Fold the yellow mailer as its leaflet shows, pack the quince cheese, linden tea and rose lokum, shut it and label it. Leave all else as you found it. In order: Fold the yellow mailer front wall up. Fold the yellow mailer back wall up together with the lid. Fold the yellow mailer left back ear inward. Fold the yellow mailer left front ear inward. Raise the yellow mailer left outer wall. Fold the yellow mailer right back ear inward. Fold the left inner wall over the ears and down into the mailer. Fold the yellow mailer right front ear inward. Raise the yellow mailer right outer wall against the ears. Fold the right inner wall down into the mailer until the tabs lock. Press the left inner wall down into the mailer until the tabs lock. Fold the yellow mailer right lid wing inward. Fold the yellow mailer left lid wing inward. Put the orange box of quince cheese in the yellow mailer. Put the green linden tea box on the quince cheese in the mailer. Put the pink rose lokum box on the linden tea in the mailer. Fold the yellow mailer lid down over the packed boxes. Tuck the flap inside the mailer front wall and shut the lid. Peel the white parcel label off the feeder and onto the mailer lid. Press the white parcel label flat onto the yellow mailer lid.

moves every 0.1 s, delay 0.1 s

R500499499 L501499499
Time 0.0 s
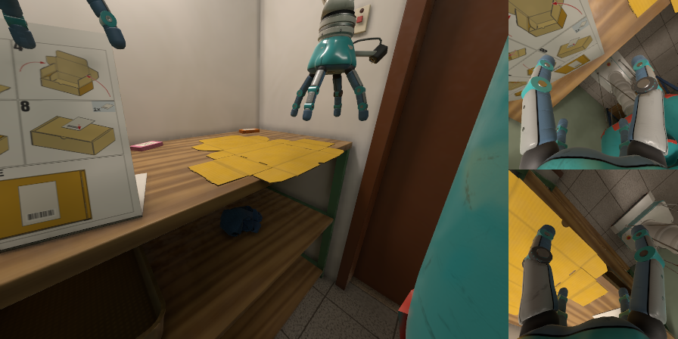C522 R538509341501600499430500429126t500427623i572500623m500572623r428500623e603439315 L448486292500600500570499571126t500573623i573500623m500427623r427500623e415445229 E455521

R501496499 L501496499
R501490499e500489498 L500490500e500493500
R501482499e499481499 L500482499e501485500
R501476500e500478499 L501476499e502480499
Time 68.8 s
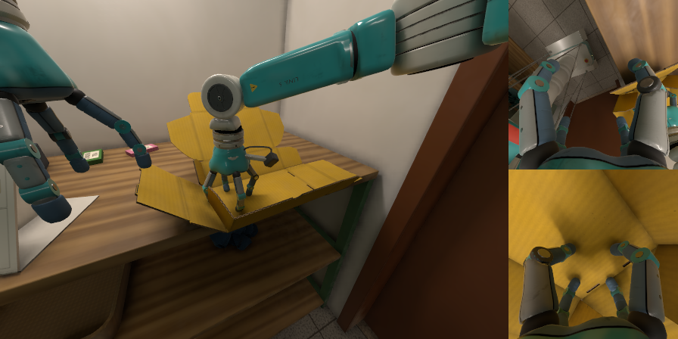C529 R487563326500600500411500455065t500459623i540500623m500537623r461500622e555488311 L452526284512599494438512577120t500567623i566500623m500434623r434500623e382474255 E484528

R474506489499502501500m500504500 Lt500497501i495500501m500505501r505500501
R472507488499502501500m500506501 Lt500498500i505500499m500495499r495500499
R478507490t500505500m500508501 Li504500499
R489507493499500501500t500505500 Lt500500499
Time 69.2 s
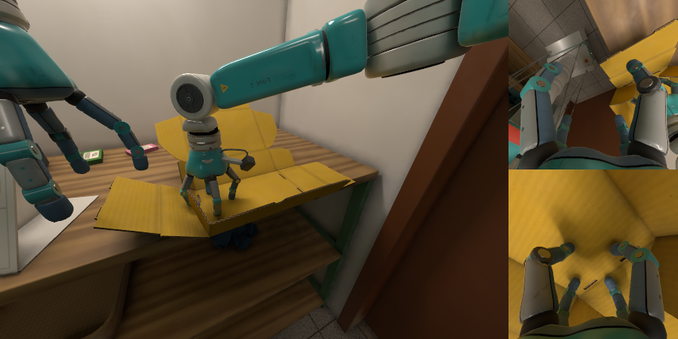C529 R476563322500600500409501459063t500458623i540500623m500534622r461500623e544489308 L452526284512599494438512577116t500566624i564500624m500436624r436500624e382474255 E484528

R499504497t500505500m500511502r498500501
R506499500t500505500m500512502
R514494504499495501500t500504500m500512502
R522491507500488501500t500501500m500510501
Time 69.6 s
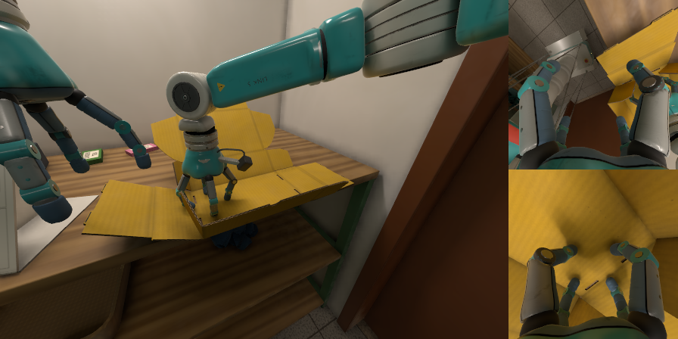C529 R478562323500600500410500456067t500463623i540500623m500543624r459500624e547488308 L453526284512599494438512577118t500566623i565500623m500435623r435500623e382474254 E484528

R527490509500481500500t500498500m500500499r501500500
R530491509500475500500m500495499r501500499
R531492510500472500500
R531493510501472500500t500499500m500496500
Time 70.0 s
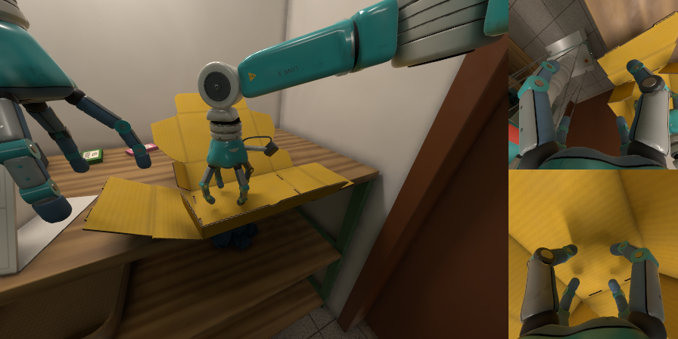C529 R489559326500600499427499432068t500461623i540500623m500543623r460500623e556486311 L452526284512599494438512577118t500566623i565500623m500435623r435500623e382474254 E484528

R531493510501472500500
R531493510500472500500
R524494508500478500500
R511497503
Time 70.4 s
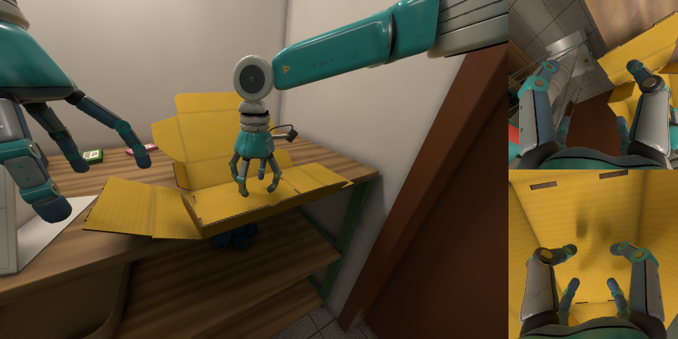C529 R502557331500600499460499408066t500461623i540500623m500540623r460500623e568483313 L452526284512599494438512577118t500566623i565500623m500435623r435500623e382474254 E484528

R502498499500498500500
hold
hold
R500499500
hold
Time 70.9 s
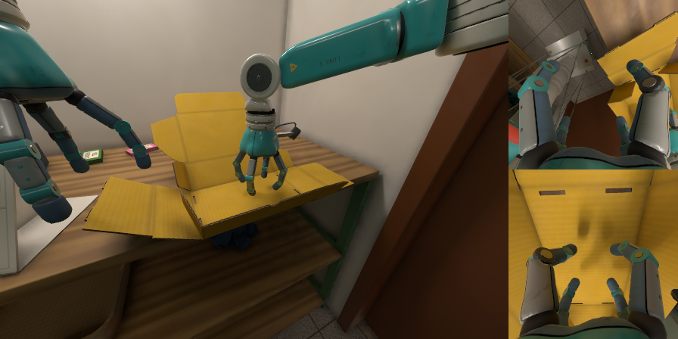C529 R504556331500600499465499406066t500461623i540500623m500540623r460500623e571482313 L452526284512599494438512577118t500566623i565500623m500435623r435500623e382474254 E484528

L500499498
L501499497
hold
hold
